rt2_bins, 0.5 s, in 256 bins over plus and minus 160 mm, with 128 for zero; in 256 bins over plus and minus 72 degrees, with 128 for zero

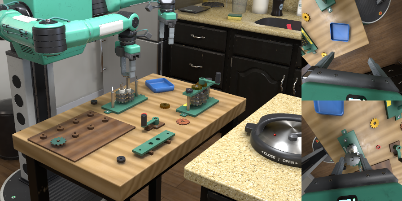R 466 22 130, 1 1 -100, 97 -26 0, 49. L 436 330 203, 1 -1 -100, -82 58 -2, 110. Base. Camera 1488 -1198 699, -55 74 -40, 80 60 1

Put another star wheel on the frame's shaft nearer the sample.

0 128 129 117 128 128 128 159 128 128 128 128 128 128 0 128 128 128
